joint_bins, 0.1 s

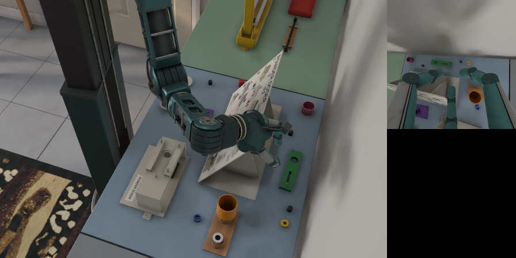R joints 60 19 94 77 -107 90, 440 -237 312, 54 19 -82, -46 -75 -48, 39, tips 0 -28 152, 24 14 153, -24 14 153. Torso joints 831. Base. Camera 341 -860 1159, -10 61 -78, 99 16 0

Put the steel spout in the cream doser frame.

126 125 134 128 129 131 69 128 128 128 128 128 128 128 128 128 128 136 128 119
